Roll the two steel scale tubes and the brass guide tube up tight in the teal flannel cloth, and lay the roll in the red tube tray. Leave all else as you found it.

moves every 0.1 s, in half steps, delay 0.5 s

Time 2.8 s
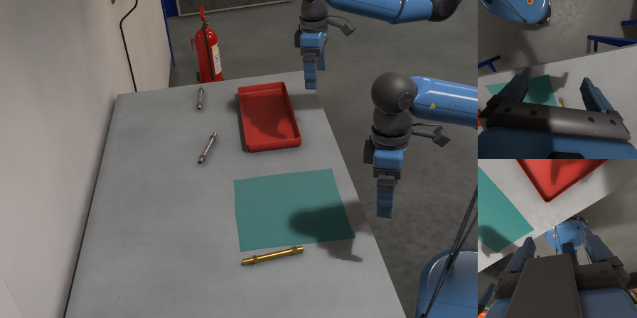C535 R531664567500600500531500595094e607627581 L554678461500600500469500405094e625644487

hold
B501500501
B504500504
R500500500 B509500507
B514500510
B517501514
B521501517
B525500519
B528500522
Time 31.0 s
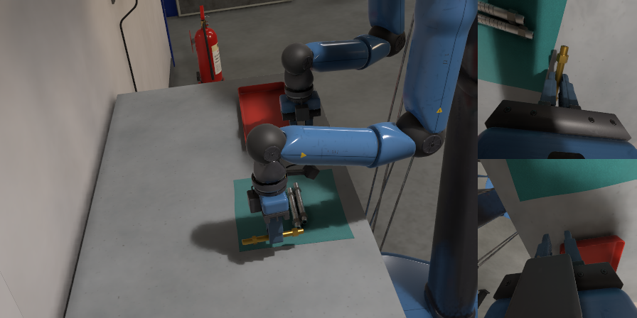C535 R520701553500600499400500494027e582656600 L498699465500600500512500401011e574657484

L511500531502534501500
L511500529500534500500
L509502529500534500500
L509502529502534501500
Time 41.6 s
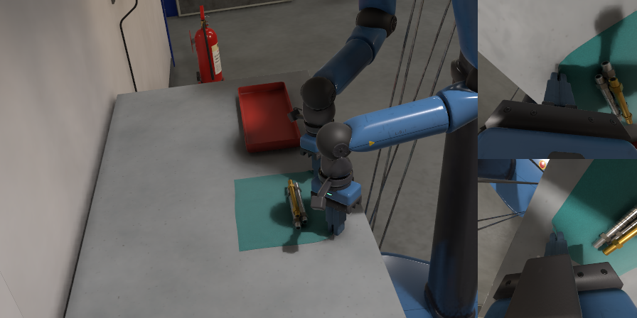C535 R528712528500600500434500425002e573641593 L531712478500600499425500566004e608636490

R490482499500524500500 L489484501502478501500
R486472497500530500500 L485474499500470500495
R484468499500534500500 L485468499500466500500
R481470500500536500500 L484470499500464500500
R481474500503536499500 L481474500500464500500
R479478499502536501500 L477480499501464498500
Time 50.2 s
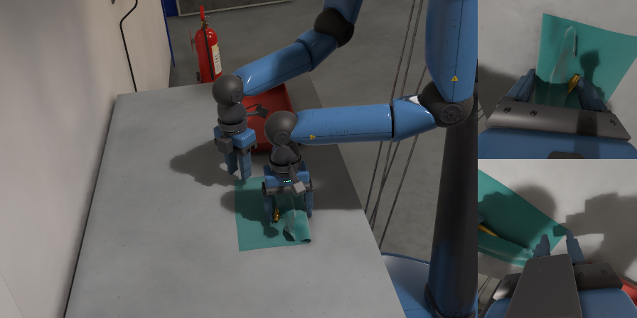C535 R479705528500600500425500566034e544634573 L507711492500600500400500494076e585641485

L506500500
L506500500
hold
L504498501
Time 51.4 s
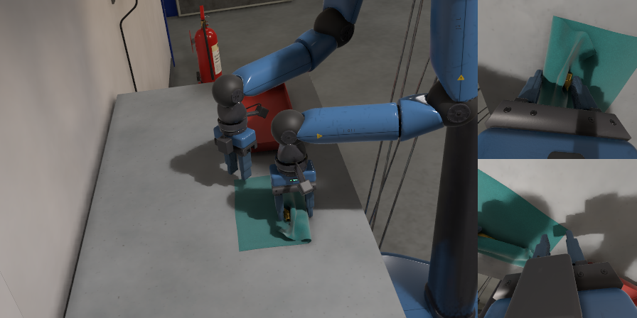C535 R479705528500600500425500566034e544634573 L510711493500600500400500494055e588641485

hold
hold
hold
L500498500500500500504
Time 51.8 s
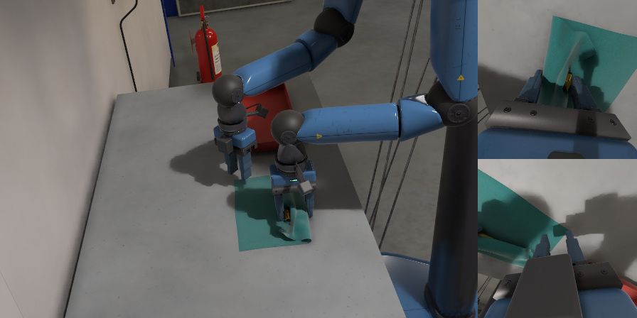C535 R479705528500600500425500566034e544634573 L510711493500600500400500494055e588641485

L500496500
L500492500
L502478501
L500466500500498500497
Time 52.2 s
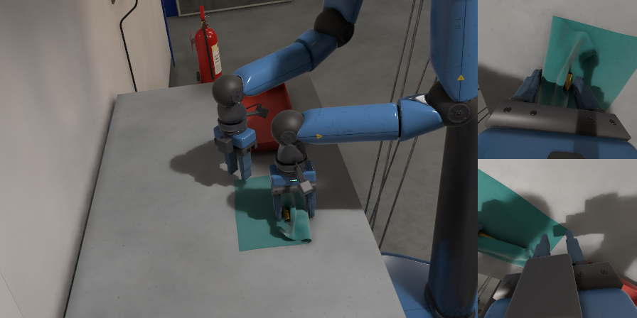C535 R479705528500600500425500566034e544634573 L510711493500600500400500494063e588641485

L488466498500492500507
L477468499500484500490
L466472495500474500495
L458480488500468500489
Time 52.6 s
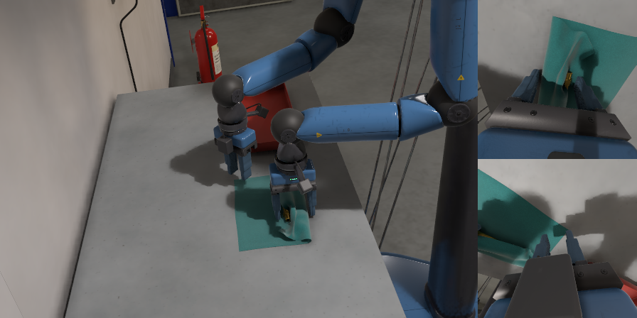C535 R478705528500600500425500566034e544634573 L510708493500600500400500494067e589641485

L456490479500466500500
L460500469498466499488
L459508465498466499500
L460510463500466500494
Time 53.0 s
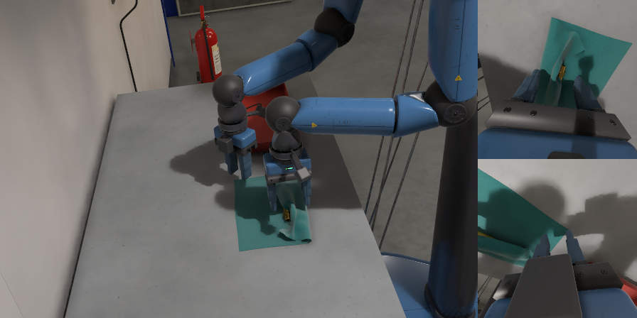C535 R479705528500600500425500566034e544634573 L506702492500600500401500485064e587641485

L460510461500466500500
L458512461500466500495
L460512463500468500500
L465508467499470502500
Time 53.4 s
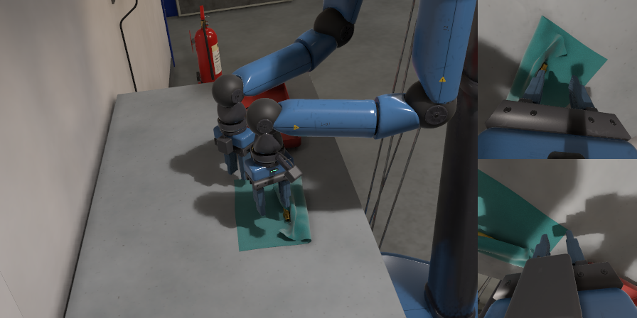C535 R478705528500600500425500566034e544634573 L497701487500600500409500459047e578641486

L473506474499476502500
L483504482500484500500
L491502490
L498500499498498499503
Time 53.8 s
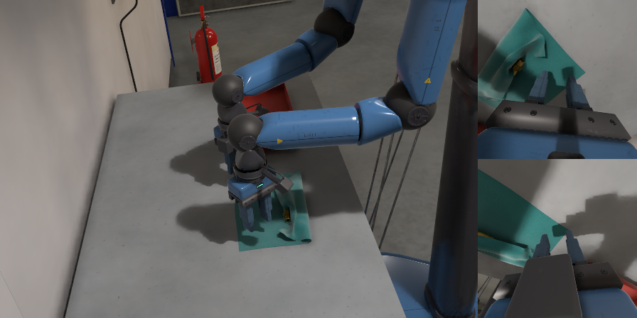C535 R479705528500600500425500566034e544634573 L486704477501600500424501435036e565640484

hold
hold
L500500500500502500495
hold
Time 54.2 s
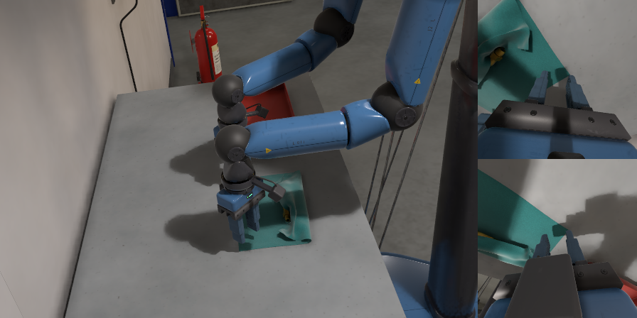C535 R478705528500600500425500566034e544634573 L482705473500600501434501425036e561639483

hold
R502510501 L503510499
R504520499 L504520499
R504524499 L504524499
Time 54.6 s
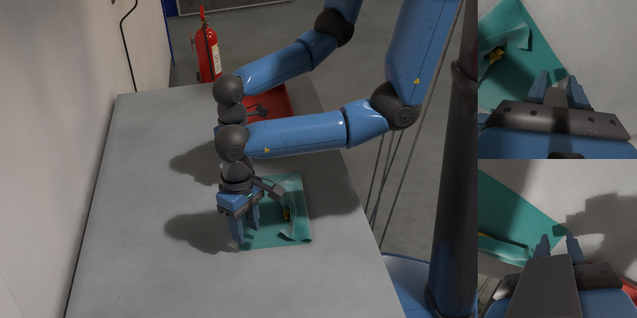C535 R479705528500600500425500566034e544634573 L482705473501600500434500425039e560639483

R504522501 L503522499
R502520501 L500520500
R500518500 L500518500
R500510500 L500510500
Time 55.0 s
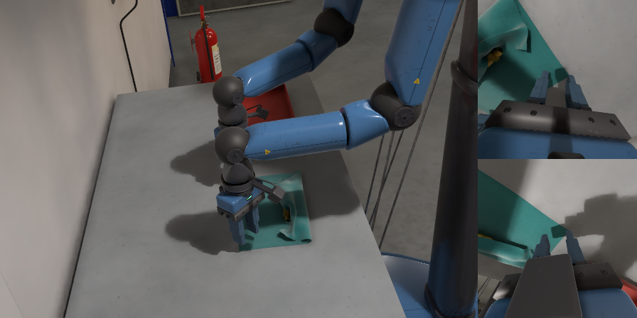C535 R479707528500600500425500566034e544634573 L482707473501600500433500425034e560639483

hold
hold
hold
R504504499501500498490 L503506503500500500490
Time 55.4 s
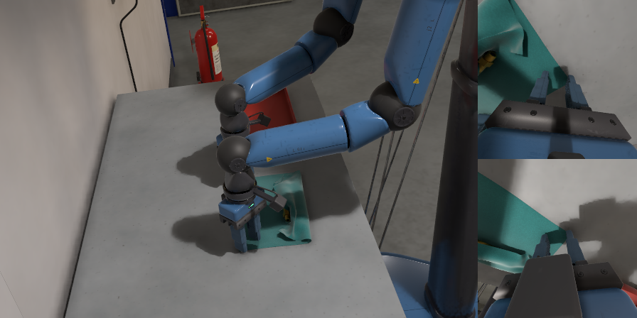C535 R479712528500600500425500566034e543633572 L482712473501600500433500425034e560639483

R505506497500500500490 L505504504500500500490
R506506496500500500490 L507504504500500500490
R508504496 L506504506
R508504496501500498490 L506506506
R508506496501500498490 L507504504501500498490
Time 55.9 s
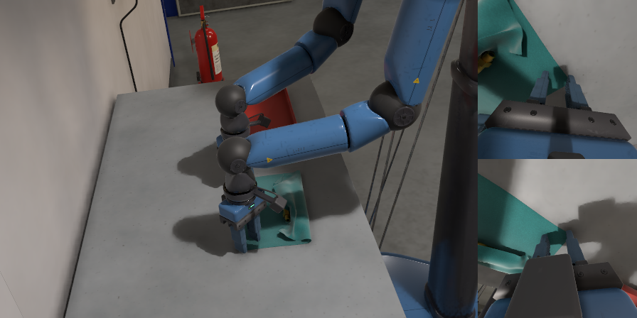C535 R479712528500600500425500566034e543633572 L482712473500600500433500425034e560639483

R508506494500502500490 L507504504501500498490
R508504494 L504506506500500500493
R508504496501500498490 L506504506500500500493
R507506498501500498493 L507504504500500500495
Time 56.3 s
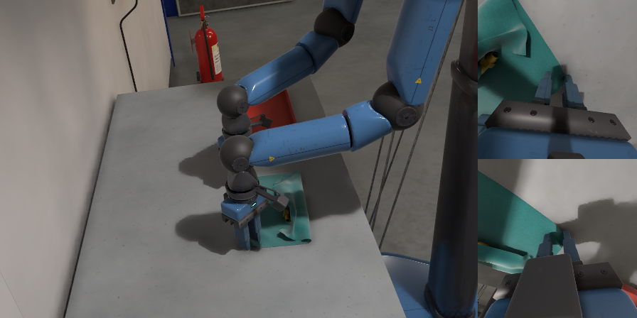C535 R480712527500600500425500566024e543633572 L483712474500600500433499425024e561639483

R508506496500500500493 L507504504
R508504496500500500493 L507504504
L505504504501500498500
hold
